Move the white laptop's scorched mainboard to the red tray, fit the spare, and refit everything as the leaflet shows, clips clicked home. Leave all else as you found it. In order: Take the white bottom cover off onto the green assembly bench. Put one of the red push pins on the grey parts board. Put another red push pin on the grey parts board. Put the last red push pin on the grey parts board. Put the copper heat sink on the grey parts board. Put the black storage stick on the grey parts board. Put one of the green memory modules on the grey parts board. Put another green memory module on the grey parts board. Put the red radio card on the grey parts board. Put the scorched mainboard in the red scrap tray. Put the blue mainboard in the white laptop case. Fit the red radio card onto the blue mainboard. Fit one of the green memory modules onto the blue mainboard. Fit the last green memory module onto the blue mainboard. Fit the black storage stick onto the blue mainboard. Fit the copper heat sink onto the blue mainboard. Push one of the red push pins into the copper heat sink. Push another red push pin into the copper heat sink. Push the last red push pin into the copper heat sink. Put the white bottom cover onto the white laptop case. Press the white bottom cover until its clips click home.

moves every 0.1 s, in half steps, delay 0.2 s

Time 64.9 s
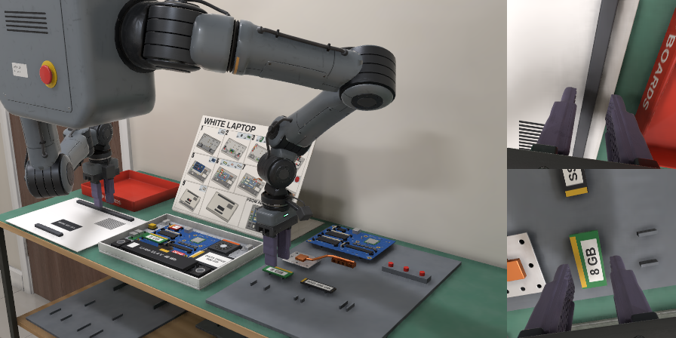C517 R513652573500600500437500423038e553542524 L391657682500600500564500577031e384606594

R414496556
R412500556
R412500556500498500500
R412500556e444520587
R412500556e438516585
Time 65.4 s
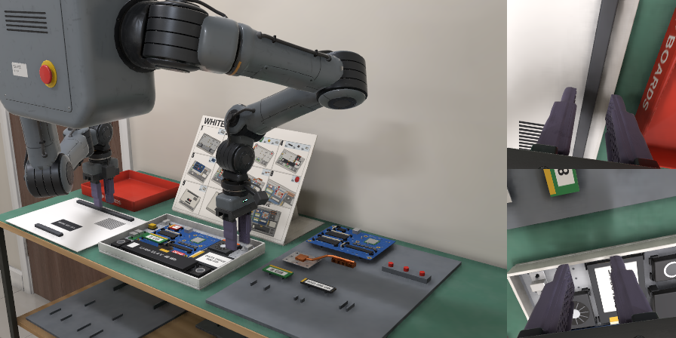C517 R490650588500600500437500423038e545547548 L391657682500600500564500577031e384606594

R412500556e432516578
R413500554
R413500554
R412500556
R412500556e415488566
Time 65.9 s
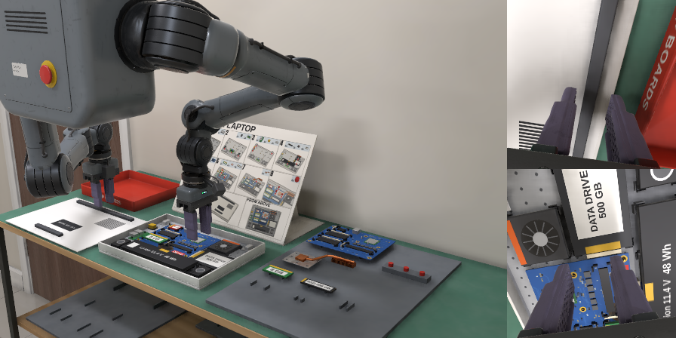C517 R465650604500600500437500422038e527552570 L391657682500600500564500577031e384606594

R416504554e412482562
R423512553500498500500e415498544
R434518542e425516527
R453518528e447522511
R474514518
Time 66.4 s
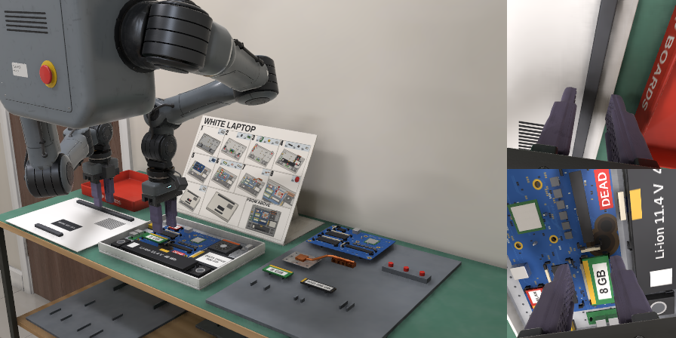C517 R445651618500600500438500422038e503552586 L391657682500600500564500577031e384606594

R489508509
hold
hold
R502512498500502500500
R502522498500504500500
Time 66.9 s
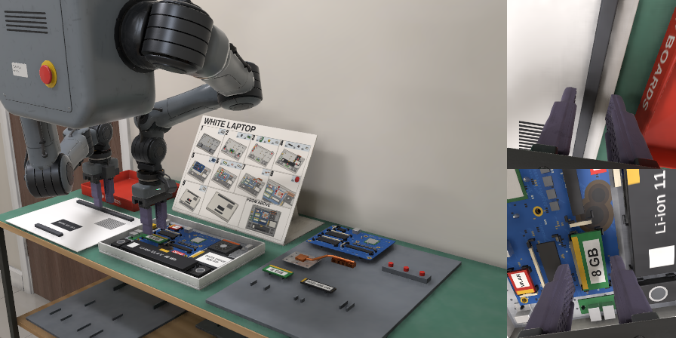C517 R437654622500600500438500422038e495555588 L391657682500600500564500577031e384606594

R500522500
R500516500
R500512500
R500508500
hold
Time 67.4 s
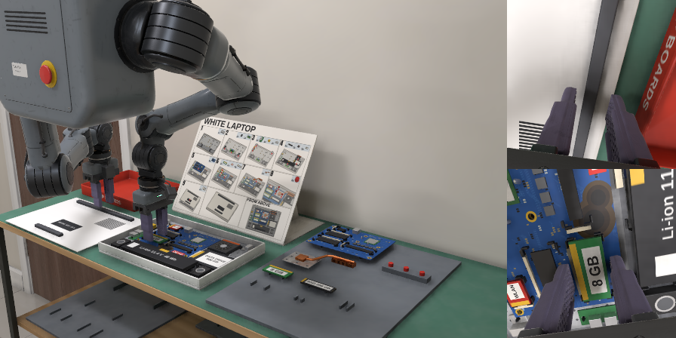C517 R438659622500600500437500423038e494558587 L391657682500600500564500577031e384606594

hold
R500500500500500500462
hold
hold
hold
hold
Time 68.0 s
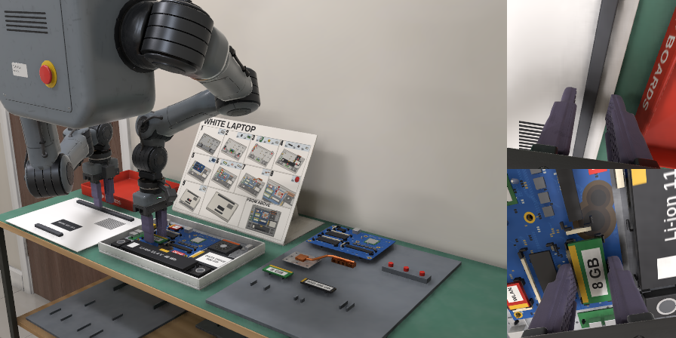C517 R438660622500600500437500423034e493558587 L391657682500600500564500577031e384606594

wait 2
R500494500
R500488500
R500478500
R504470498
R517470488
R537474471
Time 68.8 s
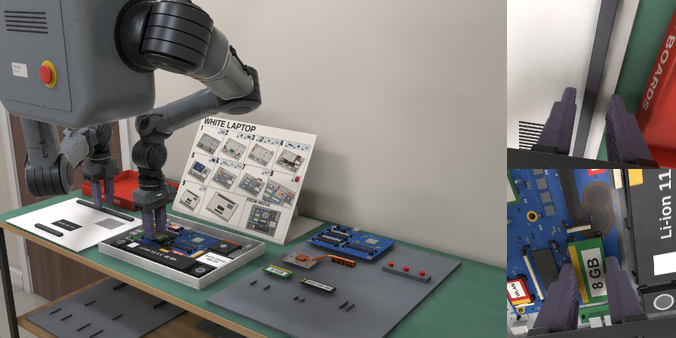C517 R438657622500600500436500423029e494557587 L391657682500600500564500577031e384606594

R556478455
R572482445
R578492439e586486458
R580498435e583486452
R580500435e582488443
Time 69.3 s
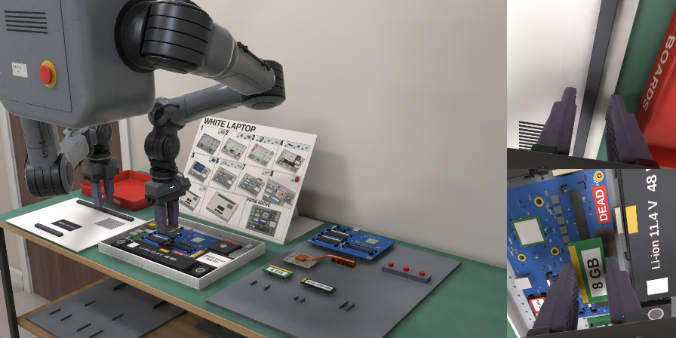C517 R449650613500600500437500423029e510554582 L391657682500600500564500577031e384606594

R580502435e578488437
R578502437e572486435
R578500437
R578500435
R577500431
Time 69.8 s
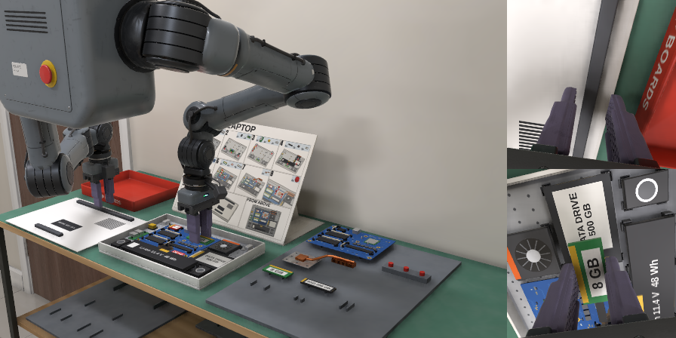C517 R471650595500600500436500423029e532550566 L391657682500600500564500577031e384606594

R573500429
R569502426e549478408
R566506422e543476404
R561512423e534484399
R550522434e520494414
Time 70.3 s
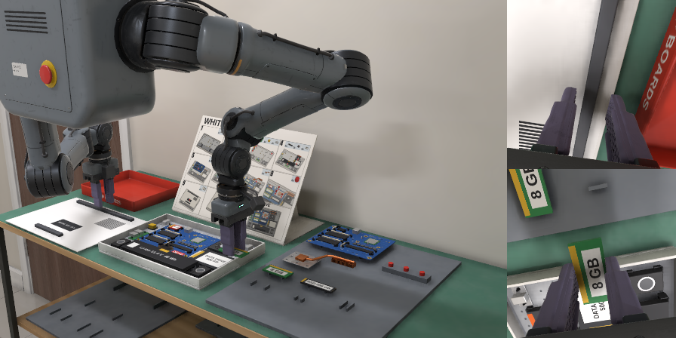C517 R492650576500600500437500423029e548545542 L391657682500600500564500577031e384606594

R539532449e510502435
R525534470e504506460
R511528487
R502522496
R500520500
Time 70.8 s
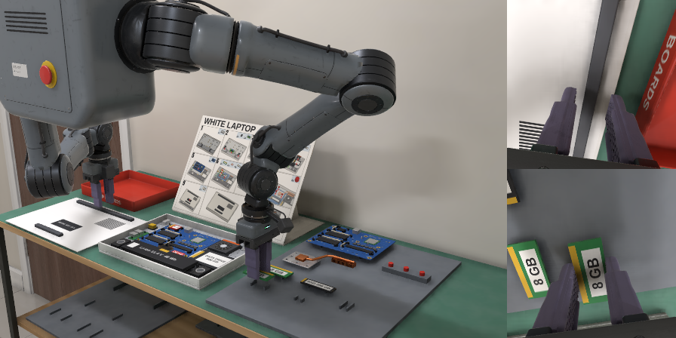C517 R504656560500600500436500423029e553544522 L391657682500600500564500577031e384606594

R500512500
hold
hold
R500502500500500500510
R500502500500500500506
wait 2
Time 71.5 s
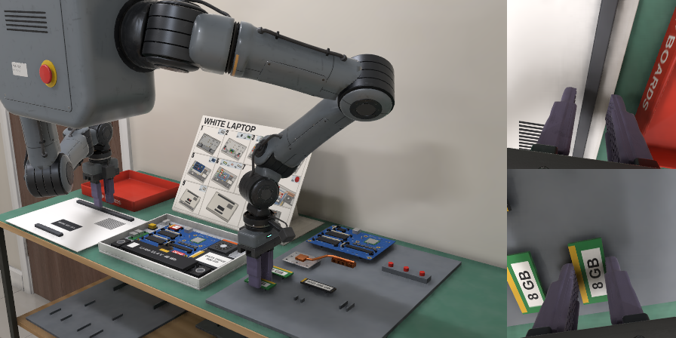C517 R505660559500600500437500423029e552546521 L391657682500600500564500577031e384606594

R500498500
R500486500
R498476504500500500491
R490468517
R477466532
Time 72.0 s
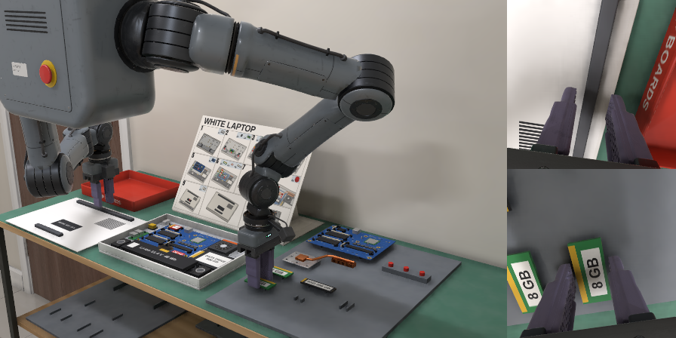C517 R505659559500600500437500423035e552545521 L391657682500600500564500577031e384606594

R463468555
R451470572e481500593
R442482581500498500500e470504606
R440494585e460512603
R438500586e453518596
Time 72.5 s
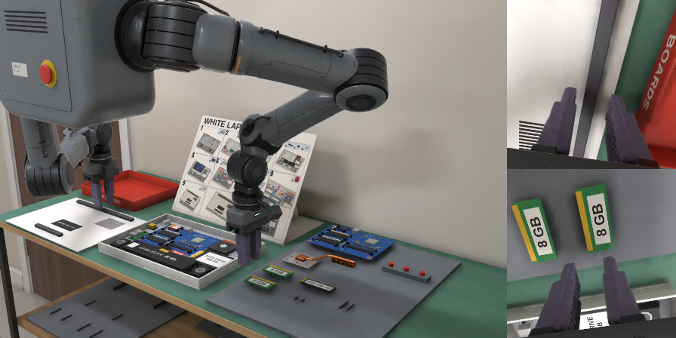C517 R497650571500600500437500423026e551544534 L391657682500600500564500577031e384606594

R440500585e447516589
R440500585e444512583
R440500585e438510579
R440500585e435510572
R440500585e433508566
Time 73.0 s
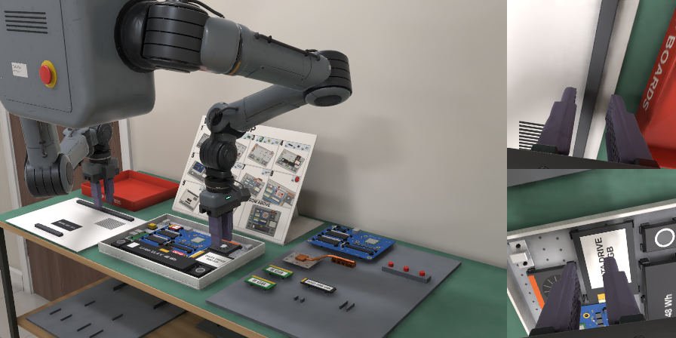C517 R480650594500600500437500422026e537548561 L391657682500600500564500577031e384606594

R440500587e428506563
R440500587e424504559
R440500585e421504553
R442500583e417500548
R444510579
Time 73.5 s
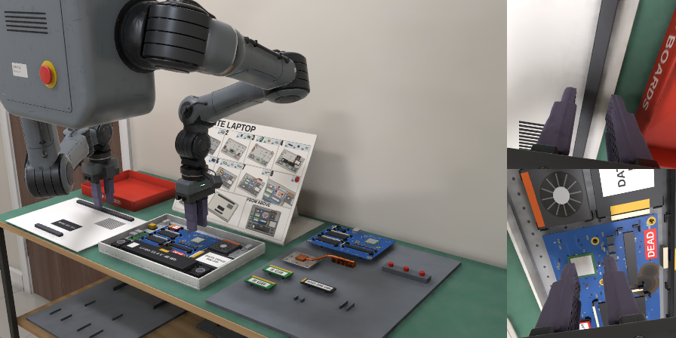C517 R464650618500600500437499422026e518550579 L391657682500600500564500577031e384606594

R451518572
R463518551
R477516532
R491510515
hold
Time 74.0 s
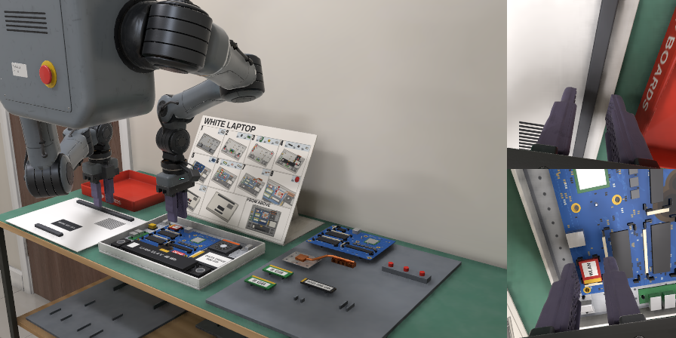C517 R450653638500600499437499422026e495551590 L391657682500600500564500577031e384606594

R502500500
hold
R500502500
R500512500
R502522500500498500500
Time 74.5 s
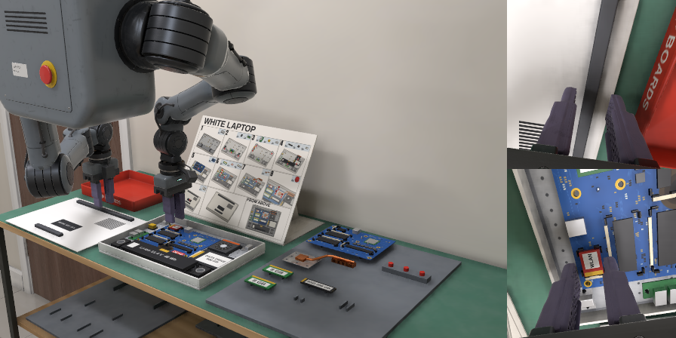C517 R449654640500600500437500422026e492552590 L391657682500600500564500577031e384606594

R500522498
R500518500
R500512502
R500508500
hold
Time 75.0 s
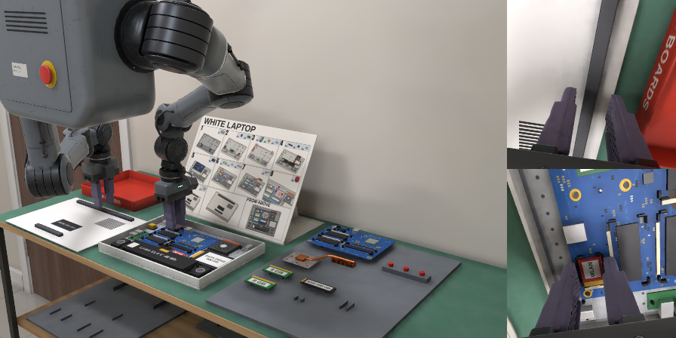C517 R449659640500600500438500422026e490554590 L391657682500600500564500577031e384606594

R500502498500500500474
hold
hold
hold
R500502500
hold
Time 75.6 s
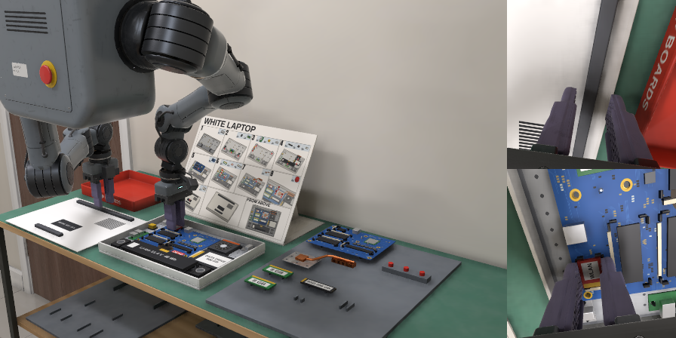C517 R449659640500600500438500422021e489555590 L391657682500600500564500577031e384606594

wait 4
L502498498500500500497
L509490493
L519480486
R500496500 L541472474
R500490500 L558468459
R500478498 L573478449
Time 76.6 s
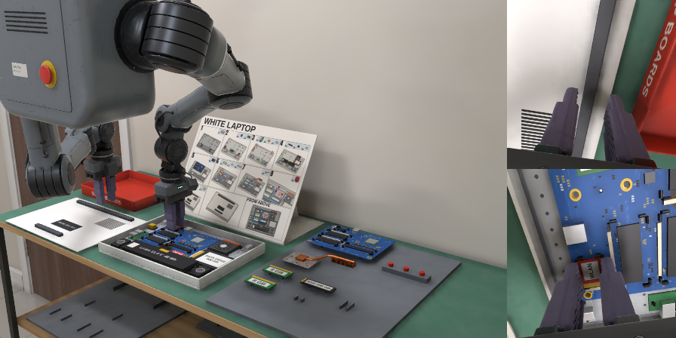C517 R449659640500600500438500422021e489555590 L395654680500600500564500577028e385606592

R502470496 L582490443
R514468481 L584496442498498500500
R530472459 L584500440
R544478434e585486474 L586502440
R554486417e594488463 L586502440
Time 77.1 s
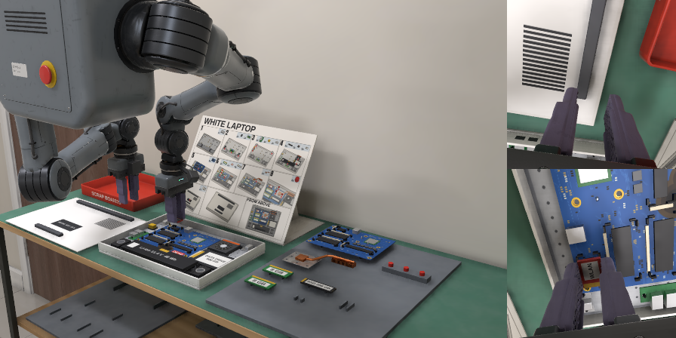C517 R450652637500600500438500422021e495552590 L415650665500600500564500577028e385606583

R559492411e593494453 L584500442
R561498409e585498446 L584500442500498498500
R561502409e580498441 L584502442
R561502409e574498437 L584504442
R561500411e571494432 L579512447
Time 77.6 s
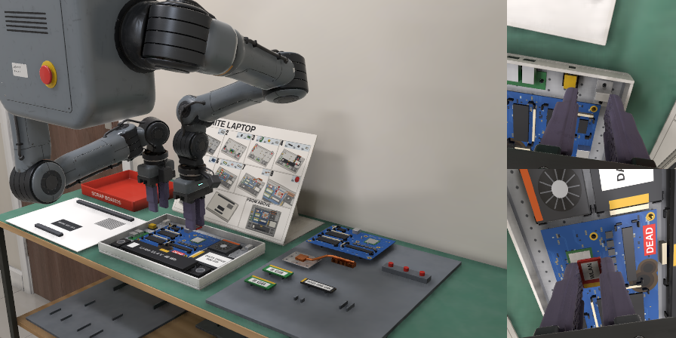C517 R464649616500600500438500422021e519550578 L437650650500600500563500578028e381606582

R563500412e569488428 L569520452
R563500412 L550522465
R565502412 L530518479
R566500416 L515510489
R570500416500502500500e551478402
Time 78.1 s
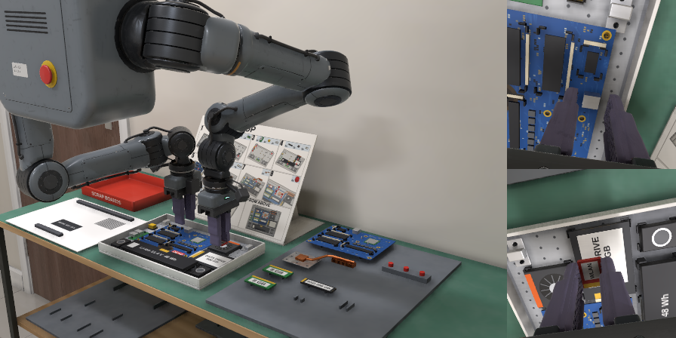C517 R483650589500600500438500422021e539548559 L457654635500600500563500578028e381606588

R572500418
R574502421
R574502421
R576500421e519470381
R576502423e508476374
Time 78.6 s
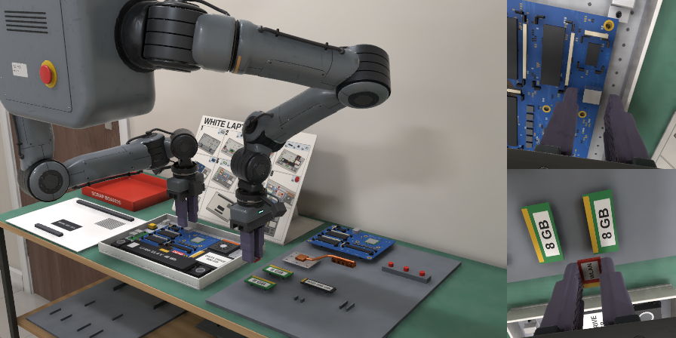C517 R500650568500600500437500422021e552542530 L458655635500600500563500578028e382606588

R573506427e496486373
R565522434
R553534445
R535534467
R518530484
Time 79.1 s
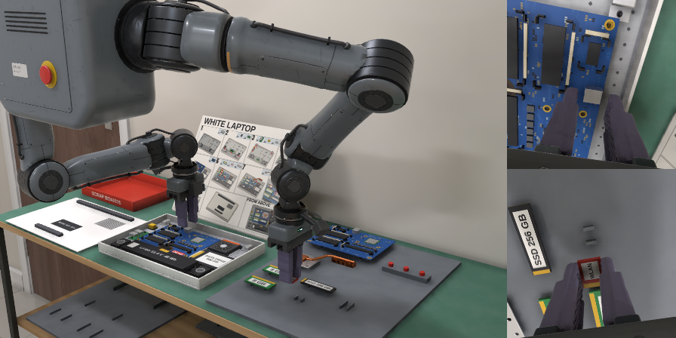C517 R522653546500600500437500422021e553537497 L458655634500600500563500578028e382606588

R507524495
R500520498
R500512500
R500504500
hold
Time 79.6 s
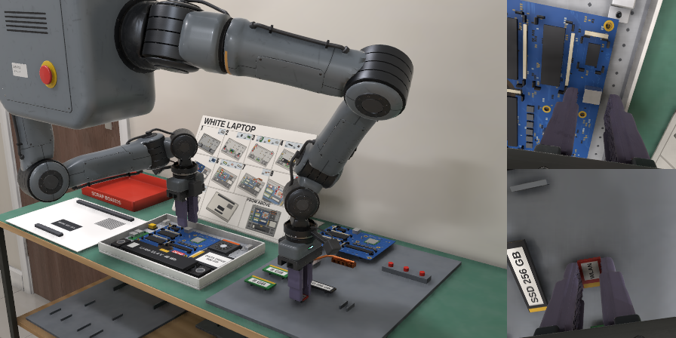C517 R525660543500600500437500422021e552539494 L458655635500600500563500578028e382606588

hold
R500500500
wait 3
R500500500500500500510 L502512500500498502500
R500500500500500500506 L502522502
L500522502
L498518500
L500512500
L502506500
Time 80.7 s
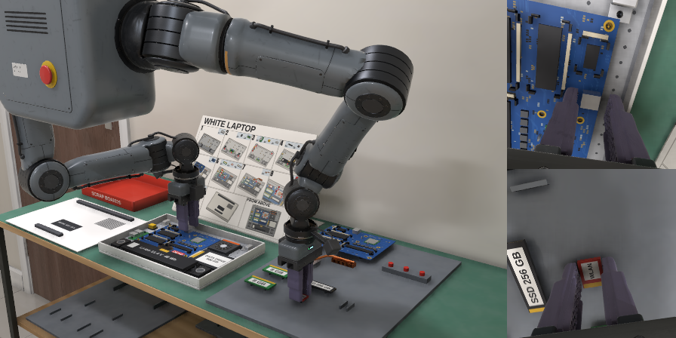C517 R525660543500600500437500422030e552539494 L458658635499600500562501578028e381606590

hold
L500502498
L498502500500500500472
hold
L500500500
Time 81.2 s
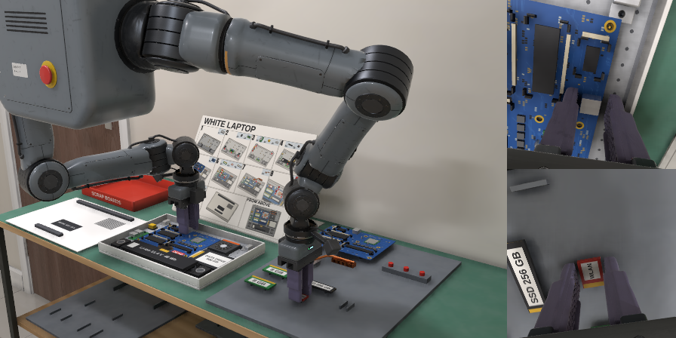C517 R525660543500600500437500422027e552539494 L458660635500600500562500578028e381606591

hold
hold
hold
R500498500
R500488500
R504478504
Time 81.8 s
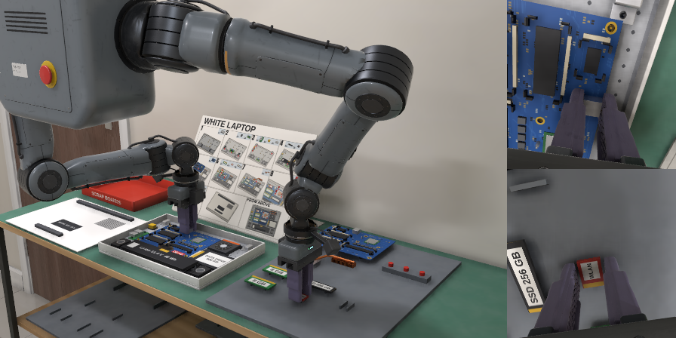C517 R525660543500600500437500422027e552539494 L458660635499600500562501578017e381606591

R510470519
R519466538
R532468561
R544472583
R549482593e513492576
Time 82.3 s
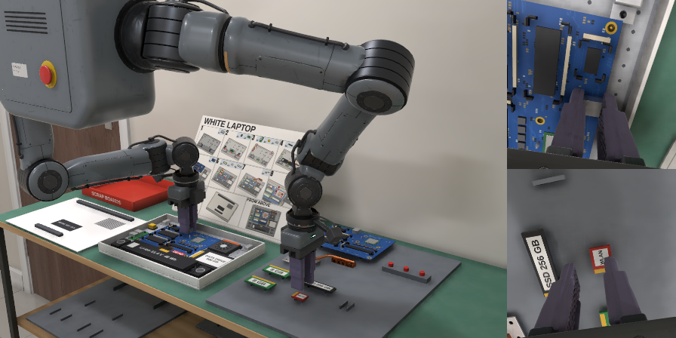C517 R527655545500600500437500422027e552536494 L458660635499600500562501578017e381606591

R549494595 L500498500
R551500597 L500494500
R551500595 L500488500
R551500595 L500478500
R551500597e488504585 L500468504
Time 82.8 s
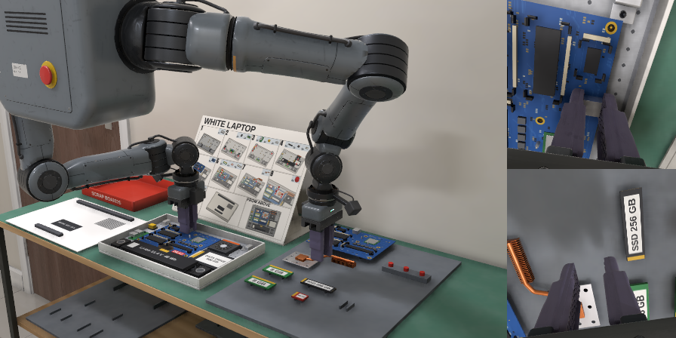C517 R541650571500600500437500422027e555536513 L458660635499600500562500578017e381607591

R549500597e483502591 L490462517
R551498597 L480460536
R551500597 L466460557
R551500595 L457464576
R548508591 L450478588500502500500
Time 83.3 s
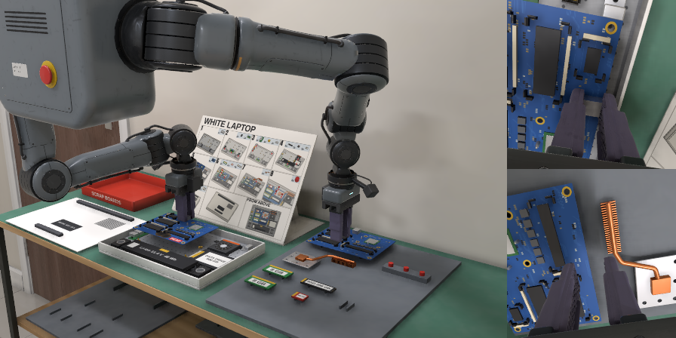C517 R555650598499600500437500422027e551538537 L456651639500600500562500578017e383606588

R544514583e432526608 L447492591
R534516562 L447498591
R522512540 L447498591
R512508517 L445500589
L447500589500502500500
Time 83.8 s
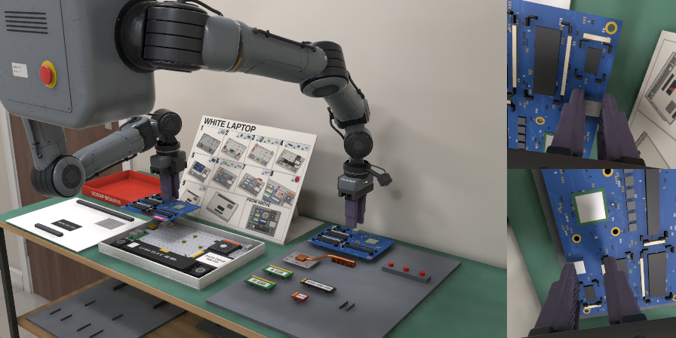C517 R566651619499600500437499422027e535544565 L444646659500600499563500578017e390606592

L447500591
L447498593
L447498593502502502500
L447498591
L447498591
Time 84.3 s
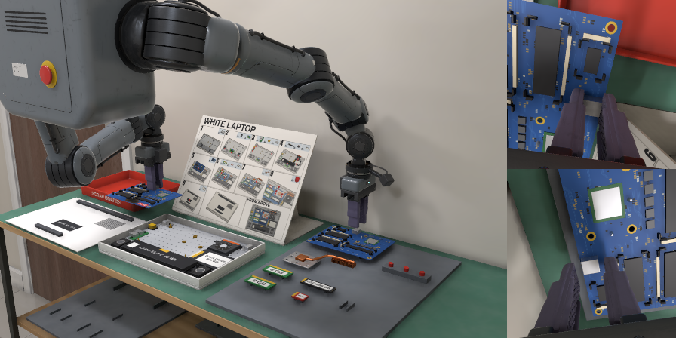C517 R569653623500600500437500422027e531547569 L428646687500600499564500577017e393604607

L449498594
L459498597
L468500599500502500500
L481508597
L490518585
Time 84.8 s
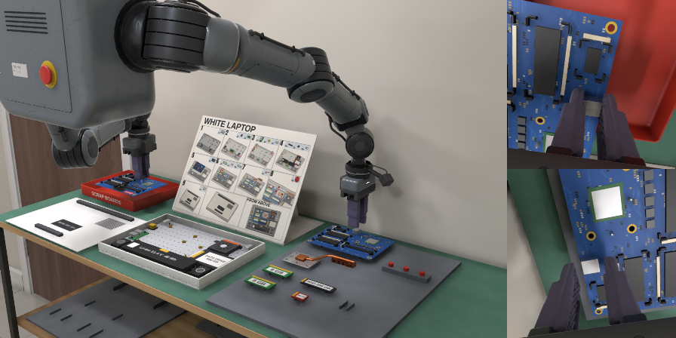C517 R569653623500600500437500422027e531547569 L415646710500600499565501576017e390598629

L494522560
L497522536
L498514516
hold
hold
